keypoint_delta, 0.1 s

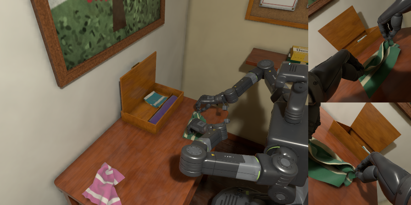R 288 933 1101, -36 93 13, -89 -38 24, 0, tips 15 38 124, 21 50 125, 4 48 125, -12 47 122, -28 49 110. L 230 932 923, -20 92 35, 62 40 -68, 0, tips 15 -35 124, 21 -47 124, 4 -45 125, -13 -47 121, -28 -49 109. Camera 982, 0 62 78, 100 0 0

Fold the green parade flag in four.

R509518495491496505492495505t503519492i498488495m501495498r500501500l500500500 L513518499489496502490495501t502483494i499508497m501503499r500500500l500500500
